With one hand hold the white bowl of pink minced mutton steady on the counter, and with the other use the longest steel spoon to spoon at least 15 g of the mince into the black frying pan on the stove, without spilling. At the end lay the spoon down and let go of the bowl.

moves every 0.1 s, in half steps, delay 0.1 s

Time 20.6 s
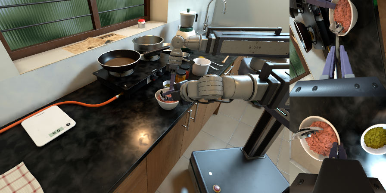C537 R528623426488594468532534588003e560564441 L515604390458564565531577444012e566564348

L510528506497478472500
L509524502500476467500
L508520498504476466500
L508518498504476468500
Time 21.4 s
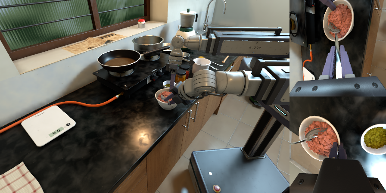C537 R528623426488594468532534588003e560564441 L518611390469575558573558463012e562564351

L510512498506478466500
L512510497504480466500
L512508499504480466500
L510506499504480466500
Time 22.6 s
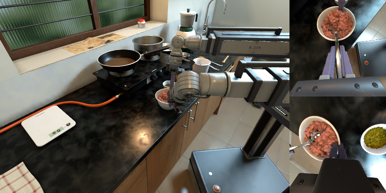C537 R528623426488594468532534588003e560564441 L524614389499580559600497507012e549564349

L500476485515494486500
L496468484520500499500
L495466487523504509500
L495468495520506515500
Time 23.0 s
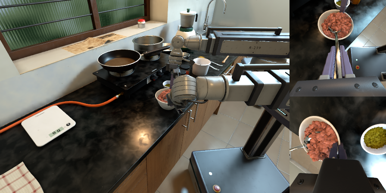C537 R528623426488594468532534588003e560564441 L524610386503574568599488509012e548564343

L498476499514506515500
L498484500509504510500
hold
hold
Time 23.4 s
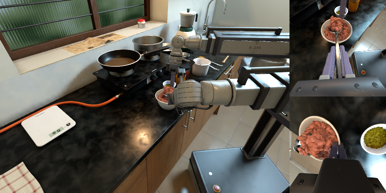C537 R528623426488594468532534588003e560564441 L524606386499568574600496505012e549564340

hold
hold
R500498500
L500498498
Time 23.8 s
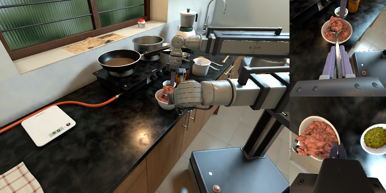C537 R528623426488594468532534588003e560564441 L524606386499568574600496505012e549564340

hold
hold
hold
L499492496504500501500
L498484490509500502500
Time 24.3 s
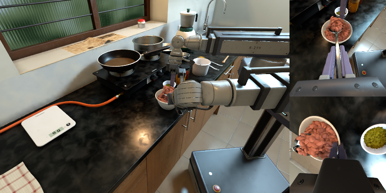C537 R528623426488594468532534588003e560564441 L523606386499568574600496505012e549564340

L495474479515500502500
L487462474521500503500
L471450483528500503500
L452440500532500504500
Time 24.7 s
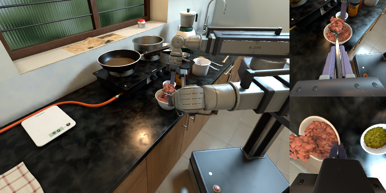C537 R528623426488594468532534588003e560564441 L522601382498559581600497504012e547564333

L437442520530500503500
L429448537525498502500
L426458550521498501500
L427464556517498502500
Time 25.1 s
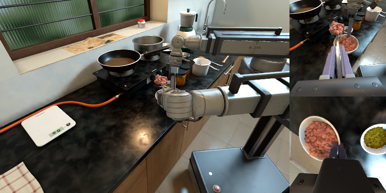C537 R528623426488594468532534588003e560564441 L509591387497543590600498504012e535564333

L428474558513500503500
L428480559509498504500
L431484563507498502500
L434486566507498502500
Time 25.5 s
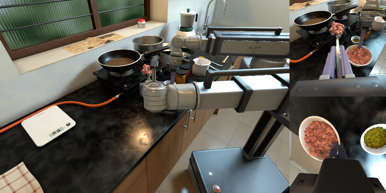C537 R528623426488594468532534588003e560564441 L495587398496536593600500505012e522564341

L437488570
L438488572505498503500
L440490571
L440490573503498503500
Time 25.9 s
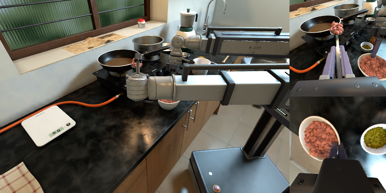C537 R528623426488594468532534588003e560564441 L483585412494534594600501506012e510564352

L440492571503498503500
L438494572501498506500
L437498570500498515500
L439500567496498526500
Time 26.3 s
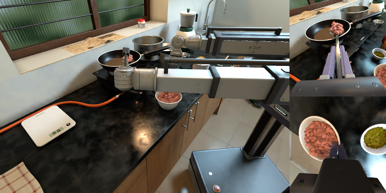C537 R528623426488594468532534588003e560564441 L471584426493533594600504507012e499564365

L443500560494496534500
L449498552495496538500
L462494537496496540500
L471490524496496542500
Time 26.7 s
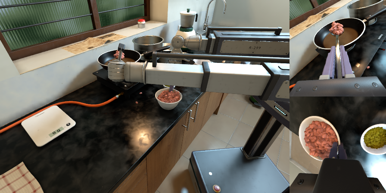C537 R528623426488594468532535588003e560564441 L459585437483533593596527508012e495564375

L481490513494496543500
L484492508492498541500
L487496507489498540500
L487496505489498540500
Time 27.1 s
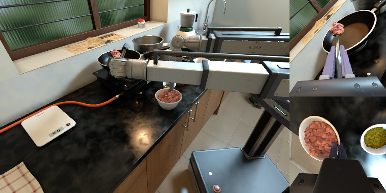C537 R528623426488594468532535588003e560564441 L455584440472532591584553508012e497564378

L491496504488500540500
L492494502487500538500
L494494501487502538500
L496492501487502538500
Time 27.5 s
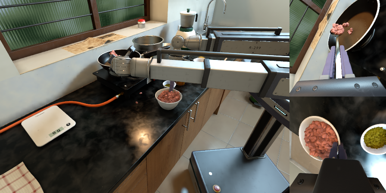C537 R528623426488594468532535588003e560564441 L453584441463531588568574502012e501564380

L496492501485504539500
L499492502485504539500
L498490500485504539500
L500490500485506539500
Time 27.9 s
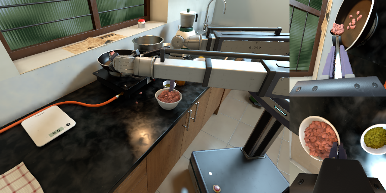C537 R528623426488594468532535588003e560564441 L453583442457530585546589492012e504564382

L500492500485506537500
L499492502483508537500
L499494502483508537500
L499492502483510537500
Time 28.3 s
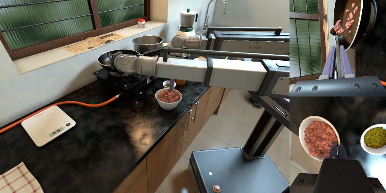C537 R528623426488594468532535588003e560564441 L452582442454528584521596479012e505564382

L501492504484510535500
L501492504484512535500
L501488504485512537500
L500486502487514538500
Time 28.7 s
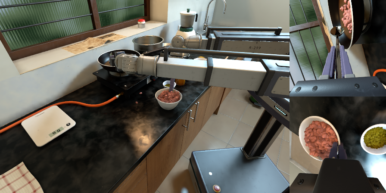C537 R528623426488594468532535588003e560564441 L452581443453527584496595468012e505564383

L502482500489514538500
L500478494492514535500
L503468472504508524500
L504462450515504511500
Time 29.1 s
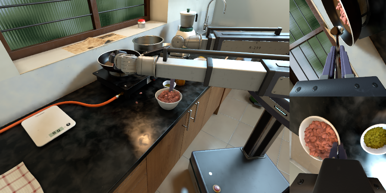C537 R528623426488594468532535588003e560564441 L452578443455522587470588463012e504564380

L505464439520498497500
L503474446518496489500
L503484462514496488500
L500490477508498492500
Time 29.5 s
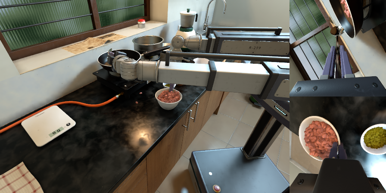C537 R528623426488594468532534588003e560564441 L453572432455513588472592473012e506564371

L501492489
hold
hold
L500498500
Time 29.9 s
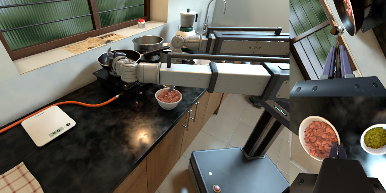C537 R528623426488594468532534588003e560564441 L453571430455512588475593475012e506564370

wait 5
R500498500500500500521 L499498496501500498500
L500498492504500493500
L498500484507498486500
L498502478509498479500
L496504470512500472500
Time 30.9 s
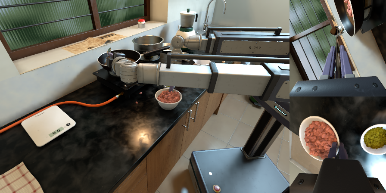C537 R528623426488594467532535588015e560564442 L453572428455512588481595477012e506564368

L497506464512500468500
L496506460513500464500
L498508459513500462500
R502496500498500500500 L497508455513500462500
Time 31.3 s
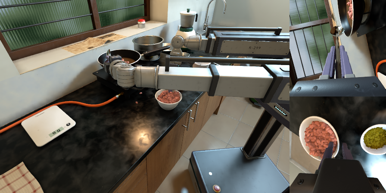C537 R528623426488594468532535588024e560564442 L452573421458515589503599485012e503564361

R502494501494500501500 L497508455513502462500
R503486505487500505500 L496508453511502462500
R504478507479500507500 L497508455511502462500
R504466509470500512500 L498508453511502460500
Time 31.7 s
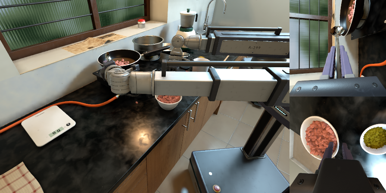C537 R528621427486592462532540586024e561564446 L451576413463518591529595493012e499564352

R500458508465500515500 L498508451511504460500
R479458505472496520500 L497508449509504461500
R452468500483492523500 L497508449509504461500
R428482492499486527500 L498508445507504461500
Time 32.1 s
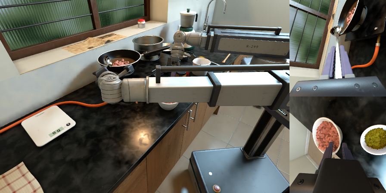C537 R526614428478580445525560576024e562564454 L451578403470522593554584497012e494564343

R416492486510482531500 L498508445507504461500
R416496478514476531500 L497506441507504461500
R423496472516474531500 L499506440504506460500
R434498469518472529500 L498508436504506460500
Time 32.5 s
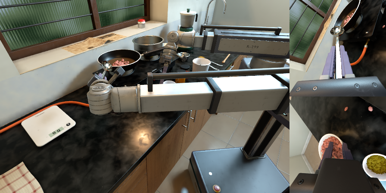C537 R510613425470578445502558581024e552564451 L450579392479524595574567499012e488564332

R443502469519472524500 L500508436502506460500
R454508474522472521500 L500506434500506461500
R460512481525470518500 L499506432500506459500
R467514486527470516500 L500506428498506459500
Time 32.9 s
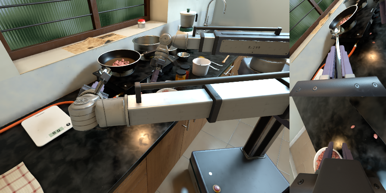C537 R499614420467580450477545586024e543564445 L450581379490528596589545496012e480564321

R470516489528472513500 L499506424498506459500
R475516492528472513500 L501506421496506462500
R476514494530472513500 L501506421495506462500
R478514495530472511500 L501506430496504468500
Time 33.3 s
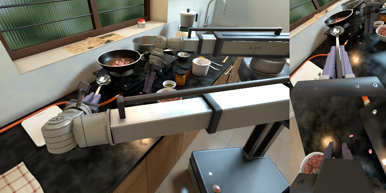C537 R493618418468586459456525586024e537564439 L450583364502531595598519492012e473564308

R480514495529472509500 L501504440495504472500
R481512497529472509500 L502502458497502480500
R481510497529470509500 L501500473497502488500
R483510496529470507500 L503498487
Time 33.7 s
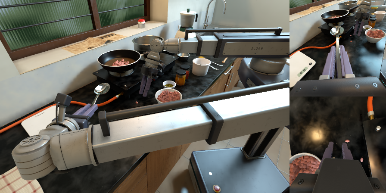C537 R489621417469591471439505579024e533564433 L450585354510533594599501489012e468564300

R484508496529470507500
R484508496528470505500 L502496501502500500500
R487506497530470503500
R487506497530470503500
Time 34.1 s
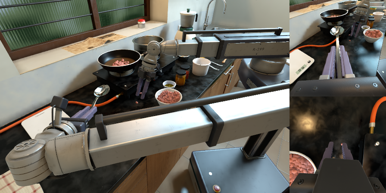C537 R485623416470594482424488564024e528564426 L450585352510533594599500489012e468564300

R489504497530468503500 L500496500
R491502496529468501500
R491502498529470499500
R494500500530470496500 L502498500500500500500
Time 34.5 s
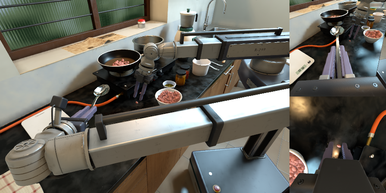C537 R483624415472596495413476543024e525564419 L450585352510532594599500489012e468564300

R494498501530470496500
R494496501530470496500
R497494503530472495500 L502496501
R497494505531472492500
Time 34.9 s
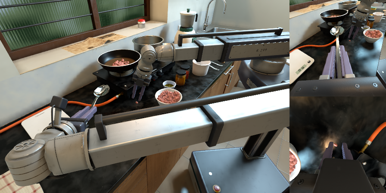C537 R481624415474596509406472519024e523564412 L450585352510533594599500489012e468564300

R498490507531474492500
R500488506531474492500
R502486508532474490500
R502482510534476489500
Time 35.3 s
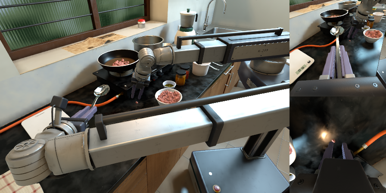C537 R481623417476594525403476496024e521564404 L450585353510533594599500489012e468564300

R503480514534478487500
R506476515534480487500
R508474515534480487500
R507472513530484488500
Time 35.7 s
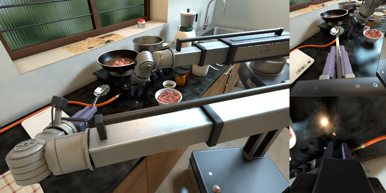C537 R481619419478588543404488477024e520564397 L450585353510533594599500489012e468564300

R509474512526488489500
R506480509518492491500
R506486507511496495500
R503492503506498499500
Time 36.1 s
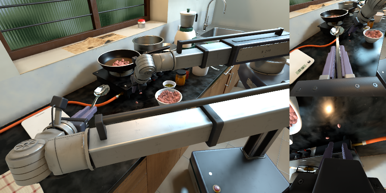C537 R483615421480582554405499468024e519564393 L450585352510533594599500489012e468564300

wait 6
L502496501
hold
hold
R500502502 L502500501
R500514502e498516500 L502512501e500516500
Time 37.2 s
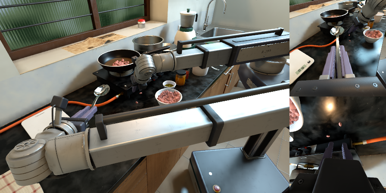C537 R483615421480581556405499467024e519564393 L450585353510533594599500489012e468564300

R502532500e498534500 L502530500e500534500
R502548500e499546502 L500546500e500546500
R502560500e497550505 L500558500e500550502
R500560502e496550507 L502558501e500550502
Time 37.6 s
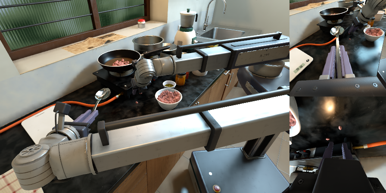C537 R483622421480581555405499467024e519572394 L450592352510533594599500489012e468572300

R500558502e497548505 L502554501e500548502
R502552500e498548500 L502548500e500548500
R502540500504500501500e500548494 L500536500e499548496
R502522500 L502518500
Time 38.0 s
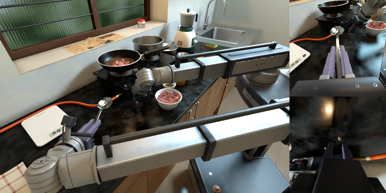C537 R483632421481582554405499467024e519582393 L450602353510534594599500489012e468582300

hold
hold
hold
hold
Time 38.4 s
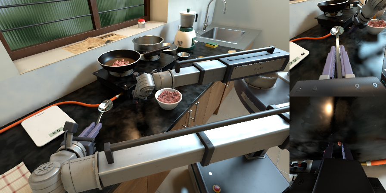C537 R483634421481581556405500468024e519583393 L450604352510533594599500489012e468583300

R497502503498500499500
R493506506495500497500
R491506506493500498500
R493504506
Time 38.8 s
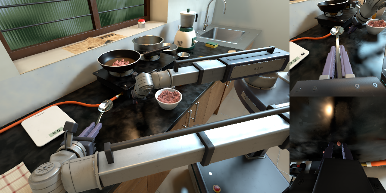C537 R482635422482582554405500468024e517583395 L450604352510533594599500489012e468583300

R497502503
R497502503498500500484
hold
hold
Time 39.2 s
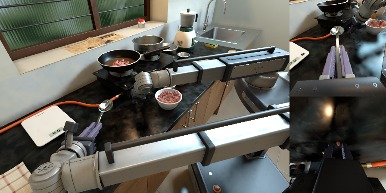C537 R482635422482583553405500468021e517583395 L451603352510533594599500489012e468583300

hold
hold
hold
hold
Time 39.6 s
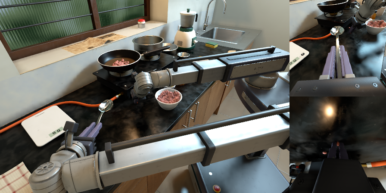C537 R482635422482583553405500468007e517583395 L451603352510533594599500489012e468583300

hold
hold
R495498503502500501500
R497492503507500502500
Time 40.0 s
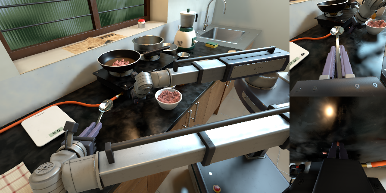C537 R482635422482583553405500468006e517583395 L451604352510533594599500489012e468583300

R500480500516500506500
R509464496523500509500
R518450491532498511500
R526440489536498513500
